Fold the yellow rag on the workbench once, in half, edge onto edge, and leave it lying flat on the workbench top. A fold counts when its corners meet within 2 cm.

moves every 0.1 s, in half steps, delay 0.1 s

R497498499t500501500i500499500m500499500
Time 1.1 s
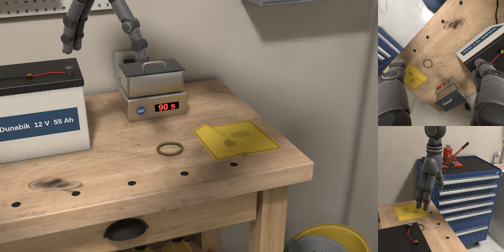C525 R453564492500600501411500546152t500408677i515590678m485590678e528445420

R500498500t500509500i500491500m500491500
R503498501500498500500t500512500i500488500m500488500
R512500505500494500500t500511499i500489499m500489499
R521500508500492500500t500508499i500490499m500490499
R531500511500490500500t500506500i500489500m500489500
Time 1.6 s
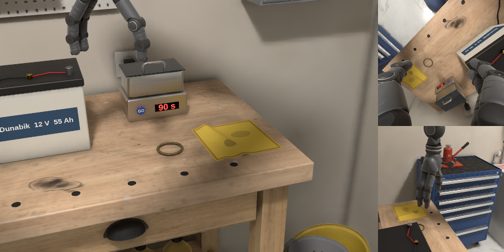C525 R457565493500600500409500542130t500422677i515575678m485575678e529445419

R540502515500486500500t500506500i500488500m500488500
R550504520500482500500t500506500i500488500m500488500
R560506523502482499500t500507500i500488500m500488500
R569510527501482497500t500508500i500488500m500488500e515504489
R580514530499482498500t500509500i500488500m500488500e515504489
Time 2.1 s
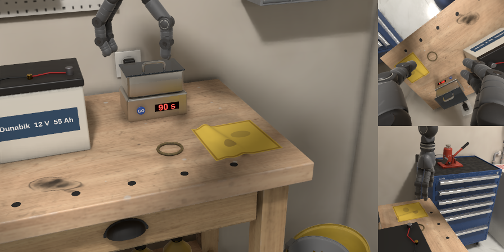C525 R473567499500600500404500527101t500433677i515557678m485557678e534446415

R583516533500482500500t500509500i500488500m500488500e516510491
R583520533502482499500t500509500i500488500m500488500
R583524531502482499500t500509500i500495500m500495500
R581528531501482497500t500510500i500495500m500495500
R579532532501482497500t500510500i500496500m500496500
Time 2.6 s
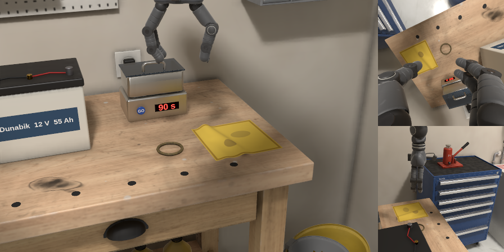C525 R497574508500600500400500510074t500447677i515543678m485543678e538450414

R577538531502482499500t500512500e503524510
R573544528502482499500t500504500i500496500m500496500e502528514
R569550527501482497500t500513498i500488498m500488498e505544517
R565558526501482497500t500504500i500498500m500498500e514568517
R561566523502480499500t500501500i500503500m500503500e514572517
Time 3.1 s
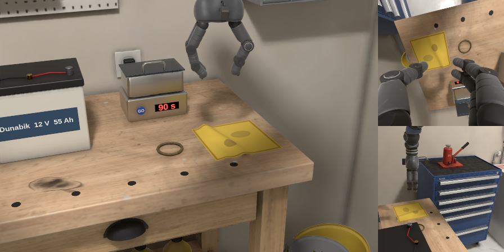C525 R518587517500600500400500492049t500462676i515534677m485534677e540460417

R554572519502482499500i500506501m500506501e514578517
R543576516501482497500e508582520
R531578511501482497500
R519572509502484499500
R511564503502486499500
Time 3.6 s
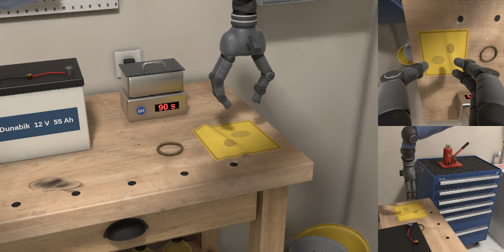C525 R530609521499600499403499474058t500459676i515539678m485539678e542478421

R505556503501488497500e498560513
R503544501501492497500e499558511
R499536498502494499500
R497524499
R497514499
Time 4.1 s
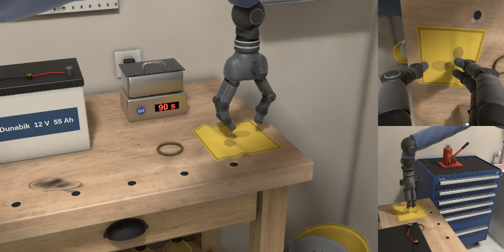C525 R531621522500600500406500467058t500459676i515539678m485539678e543488422

R497504499
hold
hold
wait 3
R495494497
hold
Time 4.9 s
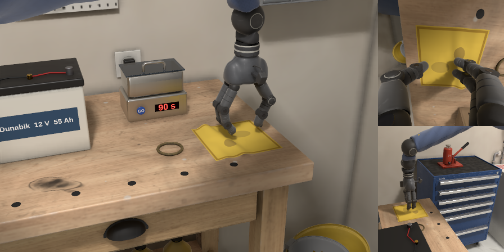C525 R531622522500600500406500467058t500459676i515539678m485539678e543488422

hold
hold
R497498499
R497502499
R497506499
R497508499
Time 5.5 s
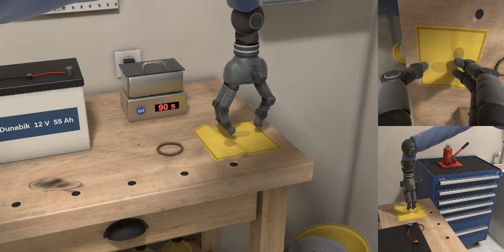C525 R531623521500600500406500467058t500459676i515539678m485539678e543489422

R497508499
R497508499
R498506501
R498506501
R497506499
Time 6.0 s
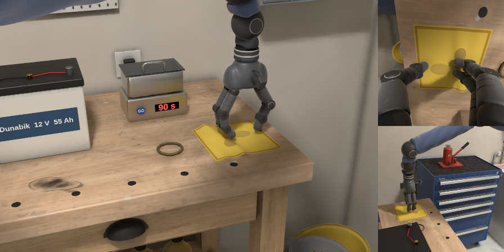C525 R531626522500600500406500467058t500459676i515539678m485539678e542491423

R497508497
R497506499
R497506499
R496506499
R497496499
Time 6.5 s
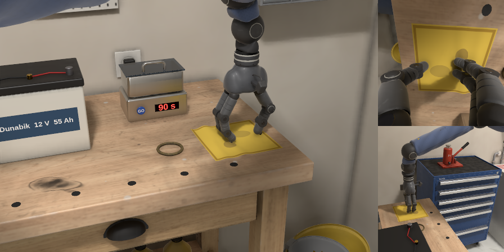C525 R531628522500600500406500467058t500459676i515539678m485539678e542493423

R497496499
hold
hold
hold
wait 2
R499498496500506500500
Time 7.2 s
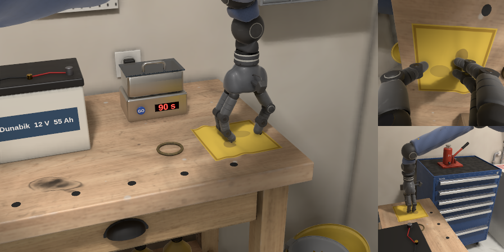C525 R531628522500600500406500467058t500459676i515539678m485539678e542492423

R500500492500512500500
R500500487500520500500
R503500482500528500500
R504500480497532499500
R504500478497534499500
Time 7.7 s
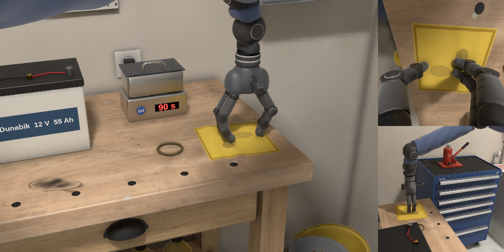C525 R532628519500600500401500485058t500459676i515539678m485539678e546494420

R502500480500534500500
R504500480500530500500
R502500485500522500500
R499500490499514498500
hold
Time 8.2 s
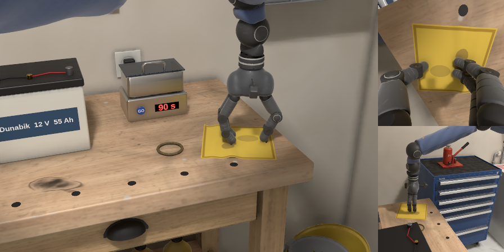C525 R533628515500600501401500511058t500459676i515539678m485540678e550497416

R497500497498502501500
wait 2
Rm500499500
R497498499
R497490499
R495482497t500505500i500495500m500495500
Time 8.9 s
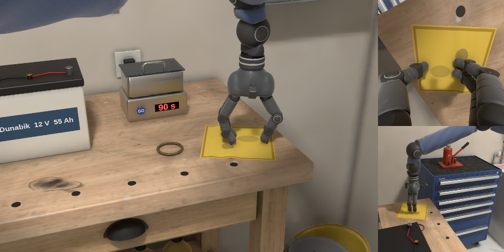C525 R534628514500600500401500513058t500459676i515540678m485539678e550497416

R487476500t500512500i500488500m500488500
R476476503t500512500i500488500m500488500
R461480508t500507499i500495499m500495499
R445488511t500518494i500486496m500486496
R433494512499498498500t500505499i500496499m500496499e470502530
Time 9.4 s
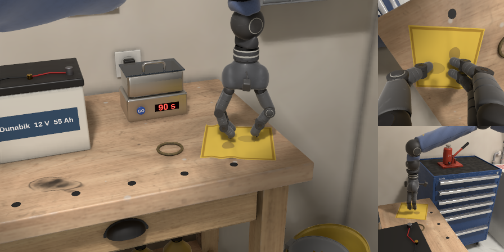C525 R527623515500600500401500513034t500471676i515528678m485528677e548495418

R424496513t500511497i500490498m500490498e470500530
R429498514t500492503i500505502m500505502
R442502509i500505502
R459502504
R475498501t500497501
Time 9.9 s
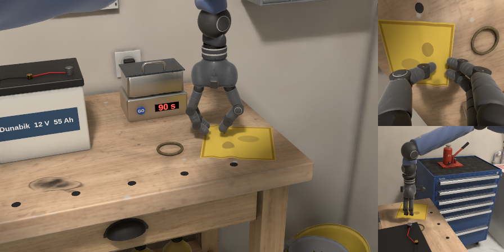C525 R510623519501600499401501512029t500474676i515525678m485525677e541495424

R487498500
R494498500
hold
hold
hold
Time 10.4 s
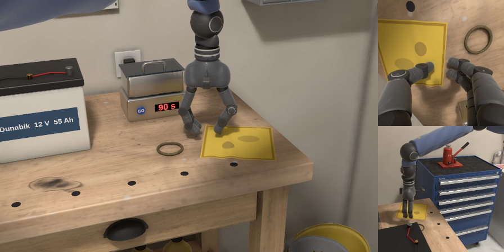C525 R508624519500600500401500512032t500472676i515526678m485526678e541495425

R498502501502498499500
R498506501
R496506501
R497506503
R496508501500498500500
R496508501
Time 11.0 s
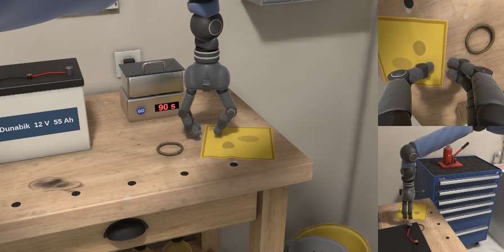C525 R508626520501600500401500511032t500472676i515526678m485526678e540497425

R498508501
R497508499
R497506499
R497496499
hold
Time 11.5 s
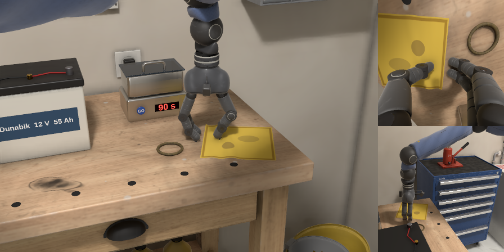C525 R508628520501600500400501510032t500472676i515526678m485526678e540498426

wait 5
R497500499
R497502499
R497504499
hold
hold
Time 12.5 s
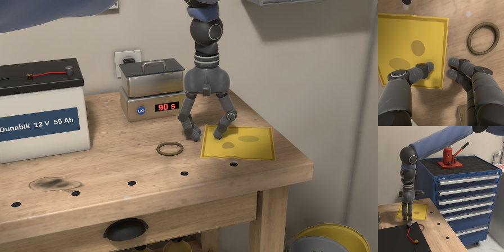C525 R508628520501600500401501510031t500472676i515526678m485526678e540498426

R497502499501500502500i500499500m500499500
Rt500504500i500495500m500496500
hold
R496504499i500495500m500496500
Rt500504500i500495500m500496500
